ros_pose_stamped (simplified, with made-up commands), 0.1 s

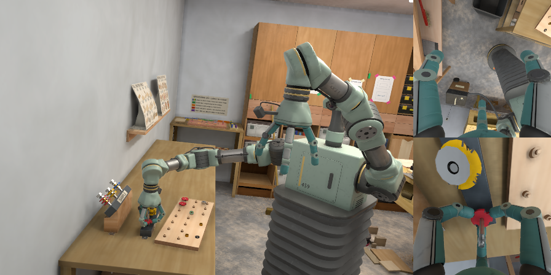R 522 -503 41, 0 0 -100, 0 100 0, 31, tips 0 -24 131, 20 11 132, -21 11 131. L 562 114 504, 0 0 -100, 0 -100 0, 142, tips 0 82 147, 71 -41 147, -71 -41 147. Base. Camera 1254 514 711, -69 -69 -22, -72 69 10
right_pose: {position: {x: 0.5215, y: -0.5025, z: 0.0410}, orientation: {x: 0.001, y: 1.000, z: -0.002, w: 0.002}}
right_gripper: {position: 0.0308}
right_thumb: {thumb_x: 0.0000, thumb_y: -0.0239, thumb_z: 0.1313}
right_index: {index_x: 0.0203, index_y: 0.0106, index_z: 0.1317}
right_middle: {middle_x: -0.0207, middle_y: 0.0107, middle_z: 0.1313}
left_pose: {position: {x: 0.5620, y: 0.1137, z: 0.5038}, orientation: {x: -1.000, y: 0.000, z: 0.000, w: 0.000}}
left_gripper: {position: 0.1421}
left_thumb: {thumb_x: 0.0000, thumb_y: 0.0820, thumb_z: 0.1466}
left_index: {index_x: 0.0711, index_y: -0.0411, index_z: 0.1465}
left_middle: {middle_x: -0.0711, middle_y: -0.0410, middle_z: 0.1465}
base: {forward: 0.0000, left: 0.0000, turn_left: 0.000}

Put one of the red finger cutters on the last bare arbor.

right_pose: {position: {x: 0.5215, y: -0.5026, z: 0.0399}, orientation: {x: 0.001, y: 1.000, z: -0.002, w: 0.002}}
right_gripper: {position: 0.0346}
right_thumb: {thumb_x: 0.0000, thumb_y: -0.0267, thumb_z: 0.1314}
right_index: {index_x: 0.0231, index_y: 0.0118, index_z: 0.1318}
right_middle: {middle_x: -0.0225, middle_y: 0.0119, middle_z: 0.1315}
left_pose: {position: {x: 0.5621, y: 0.1135, z: 0.5038}, orientation: {x: -1.000, y: 0.000, z: 0.000, w: 0.000}}
base: {forward: -0.0001, left: -0.0001, turn_left: 0.000}
